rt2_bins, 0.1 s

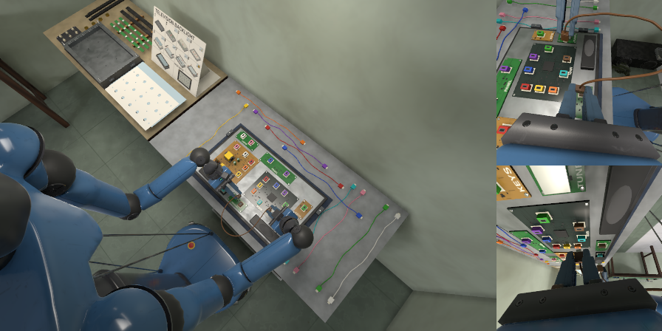R 482 -157 123, 11 67 -73, -99 -2 -17, 17. L 429 -1 125, 9 -71 -70, -99 0 -13, 17. Base. Camera 284 -302 1155, 24 32 -92, 71 -70 -6

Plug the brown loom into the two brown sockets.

0 129 131 125 128 137 128 255 127 126 124 129 135 128 255 128 128 128
